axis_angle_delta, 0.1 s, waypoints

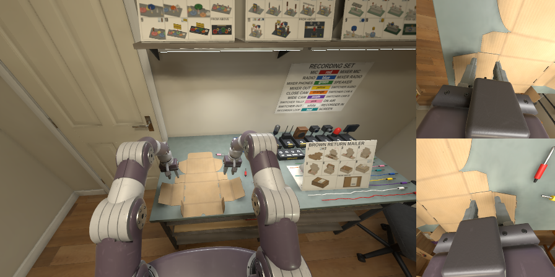R 542 -179 82, -1 12 -99, -1 -99 -12, 41. L 543 156 82, -2 -11 -99, 0 -99 11, 40. Base. Head -5 40. Camera 30 -7 788, 77 -7 -64, -8 -100 0

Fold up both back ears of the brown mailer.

right position: 1.4 0.3 -3.9; rotation: 0.89 -0.46 -0.07 0.7
left position: 1.4 -0.3 -3.9; rotation: -0.64 -0.39 -0.67 1.2; gripper: 4.0
base: 0.0 0.0 0.0
